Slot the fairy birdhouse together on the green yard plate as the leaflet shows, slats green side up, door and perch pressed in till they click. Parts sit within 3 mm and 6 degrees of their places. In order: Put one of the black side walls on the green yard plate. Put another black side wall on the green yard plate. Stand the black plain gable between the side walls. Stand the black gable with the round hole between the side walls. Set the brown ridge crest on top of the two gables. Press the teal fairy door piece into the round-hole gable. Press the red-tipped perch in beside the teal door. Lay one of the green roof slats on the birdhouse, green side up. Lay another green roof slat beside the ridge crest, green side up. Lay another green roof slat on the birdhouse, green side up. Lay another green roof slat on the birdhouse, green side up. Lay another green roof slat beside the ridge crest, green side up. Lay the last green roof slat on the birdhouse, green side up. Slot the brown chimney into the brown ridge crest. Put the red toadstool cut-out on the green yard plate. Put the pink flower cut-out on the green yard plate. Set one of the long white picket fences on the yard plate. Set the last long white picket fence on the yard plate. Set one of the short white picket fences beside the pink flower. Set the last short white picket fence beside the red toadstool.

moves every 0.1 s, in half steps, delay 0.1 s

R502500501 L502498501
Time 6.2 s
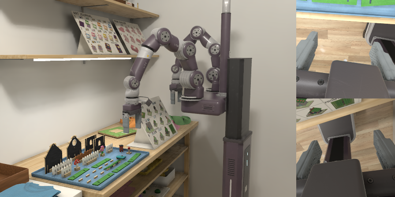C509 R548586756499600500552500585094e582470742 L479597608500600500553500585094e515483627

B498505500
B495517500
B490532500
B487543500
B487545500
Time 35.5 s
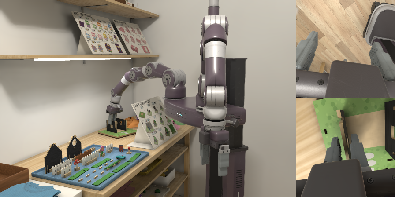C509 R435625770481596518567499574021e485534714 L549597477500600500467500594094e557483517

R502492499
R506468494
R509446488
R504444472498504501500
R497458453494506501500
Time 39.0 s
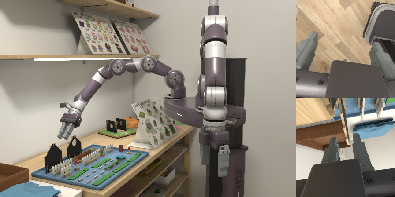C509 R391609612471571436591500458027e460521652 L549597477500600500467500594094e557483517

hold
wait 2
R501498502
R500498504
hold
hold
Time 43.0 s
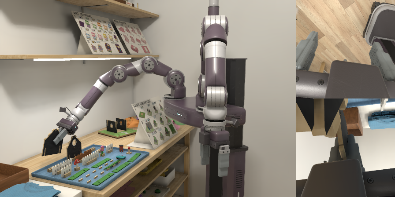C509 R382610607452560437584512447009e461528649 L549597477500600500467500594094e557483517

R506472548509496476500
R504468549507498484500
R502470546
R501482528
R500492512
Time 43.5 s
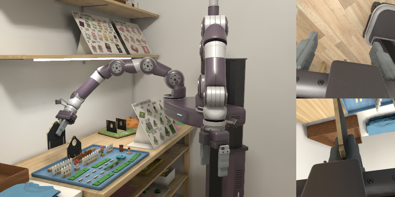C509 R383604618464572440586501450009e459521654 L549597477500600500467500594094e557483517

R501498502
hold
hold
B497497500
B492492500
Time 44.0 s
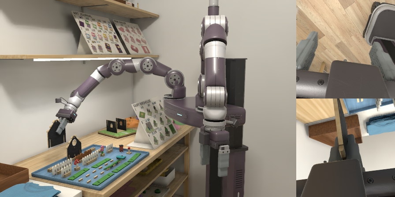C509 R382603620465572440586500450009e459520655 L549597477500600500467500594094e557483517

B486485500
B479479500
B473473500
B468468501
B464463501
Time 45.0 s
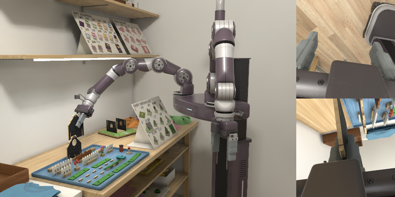C509 R400603657465572440587501450009e477520693 L567598515501600501467500594094e576483555

B448447500
B448447501
B449449501
B450451501
B452452500
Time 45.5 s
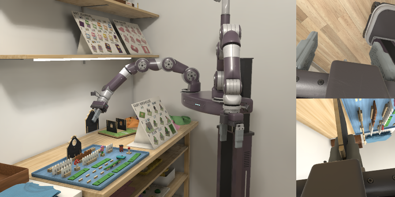C509 R418603695465572440587500450009e497520734 L586597553500600500467500594094e596483596

B456455500
B459458500
B464463501
B468468501
B473473500
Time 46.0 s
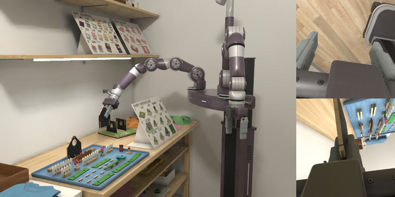C509 R430603721465572440587500450009e507521756 L598597579500600500467500594094e606483618

B479479500
B485485500
B491492500
hold
hold
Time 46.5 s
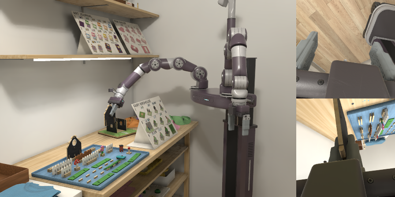C509 R437603733465572440587500450009e513521769 L604597592500600500467500594094e612483631

hold
hold
hold
hold
E514498
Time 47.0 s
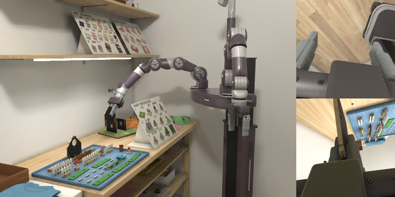C509 R437603733465572440587501450009e513520769 L604597591500600500467500594094e612483631

E541494
E575489
E604485
E618483
R502498501 E614483
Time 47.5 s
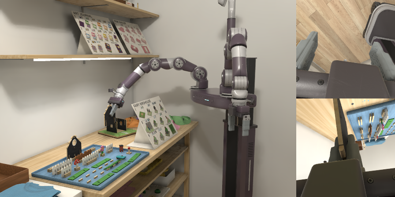C509 R437603733465572440587500450009e513520769 L604597591500600500467500594094e612483631

E592487
E557492
hold
hold
hold
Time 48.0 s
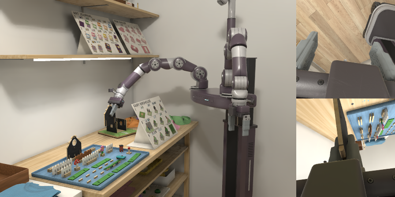C509 R437603733465572440587500450009e513520769 L604597591500600500467500594094e612483631

hold
hold
hold
R483496518500502500500
R462494535500506500500
R449490557500510500500
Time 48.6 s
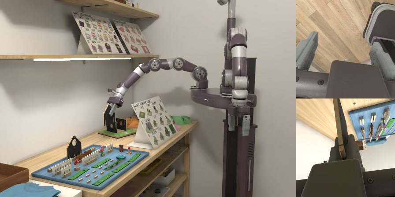C509 R434602735465572440586500449009e513521769 L604598591500600500467500594094e612483631

R446488574500516502500
R457484592500518502500
R474482603500520502500
R489480610500520502500
R501482609500518502500
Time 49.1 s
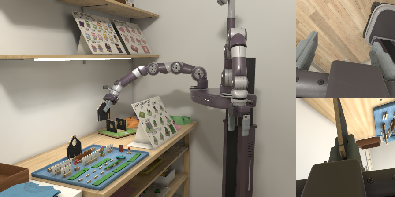C509 R423599757456572446578500438009e511528779 L604597591500600500467500594094e612483631

R518484604
R533484598500506500500
R547490584
R556498566
R544512539
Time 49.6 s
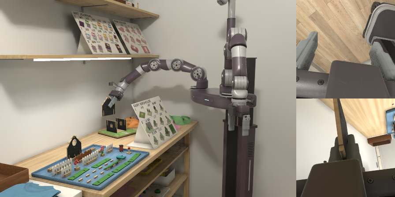C509 R430596782451571449573501432009e515522792 L604597591500600500467500594094e612483631

R527524519
R513522506
hold
hold
hold
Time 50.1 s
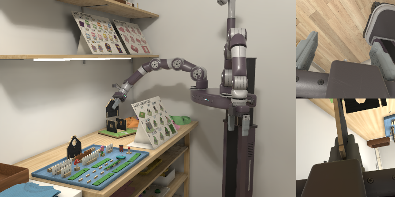C509 R435600786452571449573501432009e517521796 L604597591501600500467500594094e612483631

hold
hold
hold
R502498498
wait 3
R502502498
R503510494498500502500
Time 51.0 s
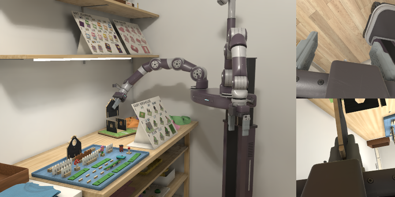C509 R435600785452571449573501432009e517521796 L604597591500600500467500594094e612483631

R503512496
R502510498
R502510500
R504510501
R504510501
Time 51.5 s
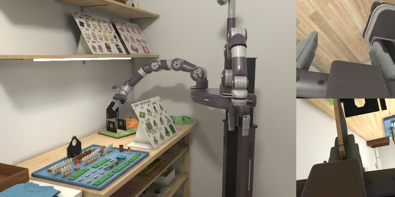C509 R435604785452571448573500432009e517523796 L604597591500600500467500594094e612483631

R502512500
R502520500
R502526500
R502530500
R502526500
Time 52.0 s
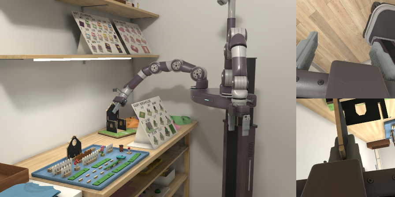C509 R435609785452571448574500432009e517527796 L604597591500600500467500594094e612483631

R502516500
R502508500
hold
hold
hold
R502502500
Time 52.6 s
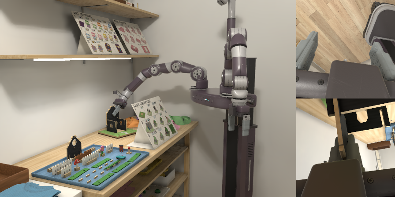C509 R435613785452571448573500432009e516531796 L604597591500600500467500594094e612483631

R502506500
R502508500
R502506500
R502508500
R502508500
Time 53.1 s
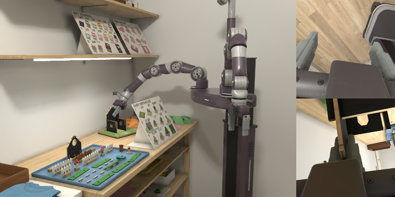C509 R435615785452571448573500432009e516533796 L604597591500600500467500594094e612483631

hold
R502500500
hold
hold
R502508500
R502520500
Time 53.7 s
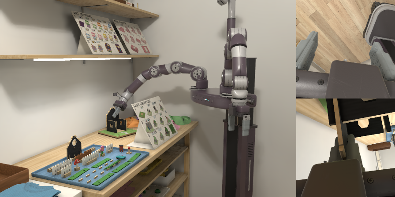C509 R435616785452571448573500432009e516534796 L604597591500600500467500594094e612483631

R502526500
R502526502
R502524502
R502520500
R500512500
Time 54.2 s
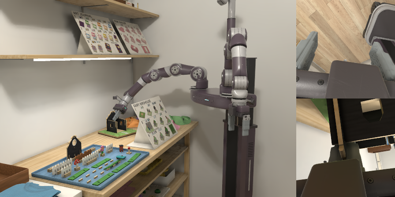C509 R435623785452571448573500432009e516541796 L604597591500600500467500594094e612483631

R502508500502500500511
R502504500
R502500500500500500500
R502498500
R504494503
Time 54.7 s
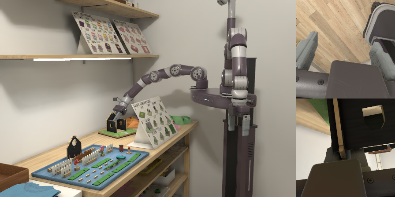C509 R435625785452571448574501432020e516543796 L604597591500600500467500594094e612483631

R513480510
R520460517
R526446526
R530442529
R528444527
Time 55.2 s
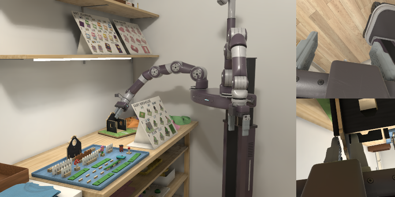C509 R439617789451571449573501432020e517534798 L604597591500600500467500594094e612483631

R523450520
R518452501
R513452480500496498500
R504452450500492498500
R498454423500490500500
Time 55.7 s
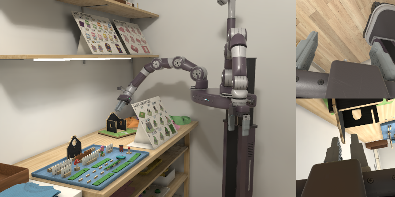C509 R443604789452571448574501433020e520520799 L604597591500600500467500594094e612483631

R495464402500490500500
R494474396500488498500
R493484392500486498500
R493490394500486500500
R493496394498486500500
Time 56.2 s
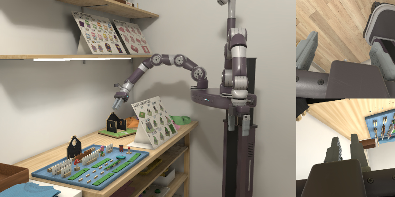C509 R441598760459572444581501442020e518512783 L604597591500600500467500594094e612483631

R493496394498486500500
R495500392500486500500
R493498392500486502500
R493496394498488502500
R492496396498488502500
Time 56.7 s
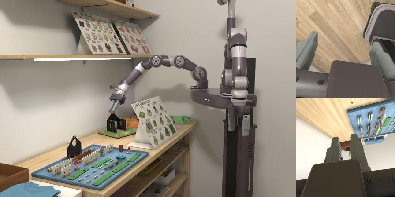C509 R439598735466572439587501451020e515515771 L604597591500600500467500594094e612483631

R493492402498490502500
R494490412498492502500
R495490432498494502500
R498492451
R500494474
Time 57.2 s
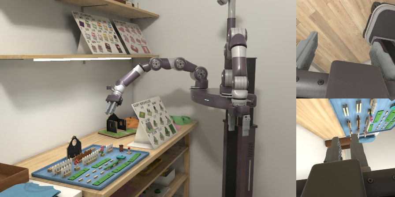C509 R437596711470571436591500458020e513520758 L604598591500600500467500594094e612483631

hold
hold
hold
hold
hold
R499498504500498500500
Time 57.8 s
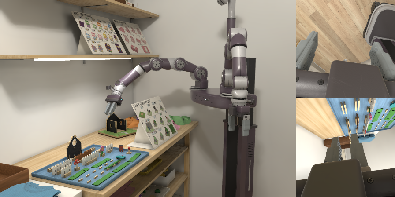C509 R437596710470571436591501458020e513520757 L604597591500600500467500594094e612483631

hold
R501498504500500500500
hold
hold
R502498500
B504504500
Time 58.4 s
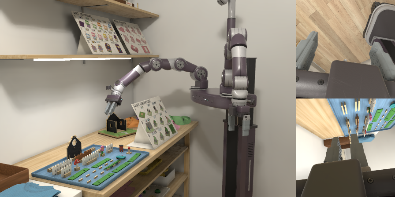C509 R437596710470571436591501459020e513520757 L604597591500600500467500594094e612483631

B511512500
B520521500
B527528500
B534536500
B540542500
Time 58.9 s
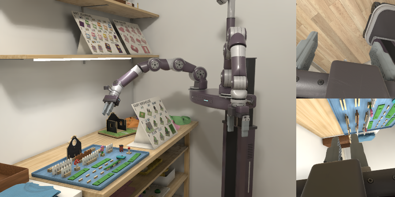C509 R433595701470570436591501459020e509520747 L600597582500600500467500594094e608483622

B544546500
B546548500
B547549500
B546548500
B544546500
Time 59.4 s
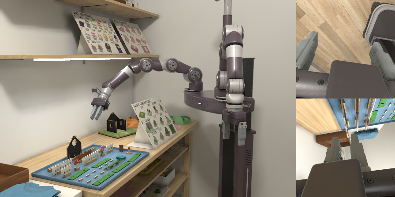C509 R419596670470571436591501459020e496520717 L586598552500600500467500594094e594483592

B541543500
B536538501
B530531501
B523523500
B515516500
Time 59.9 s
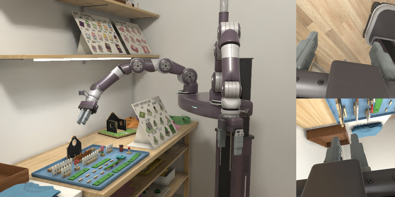C509 R406596641471571436591501459020e482520688 L574598523500600501466500594094e582482563

hold
hold
hold
hold
hold
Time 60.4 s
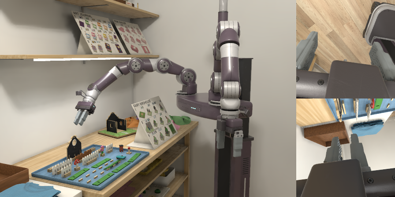C509 R405595639470571436591501459020e482520686 L573597521500600500466500594094e581483560

hold
hold
hold
hold
hold
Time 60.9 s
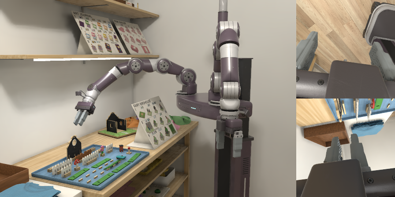C509 R405596638470571436591501459020e482520686 L573598520500600500466500594094e581483560

hold
R495516503
R491534505
R492542499
R493534493
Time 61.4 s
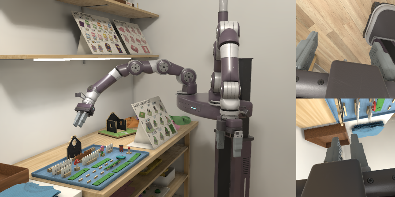C509 R404600639471571436591500459020e480527686 L573598520500600500466500594094e581483560

R497518493
R500506498
hold
hold
R496510497500502500500
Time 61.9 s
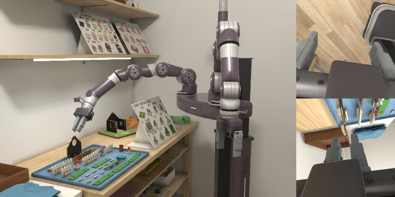C509 R403604637471571436591500459020e480530685 L573597520500600500466500594094e581483560

R493520493
R495520493
R497514495
R497518493
R496524489
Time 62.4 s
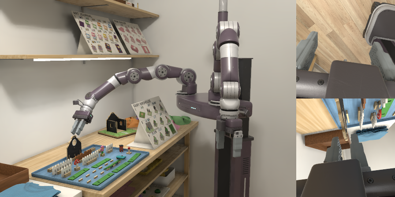C509 R402608636470571436591500458020e479535684 L573598520500600500466500594094e581483560

R498526489
R497520491
R497512495
R498506498
hold
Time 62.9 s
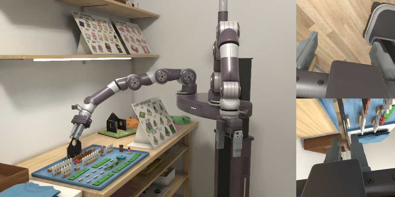C509 R400614633470571436591500458020e479544683 L573597520500600500466500594094e581483560

hold
R502498502500500500480
hold
hold
hold
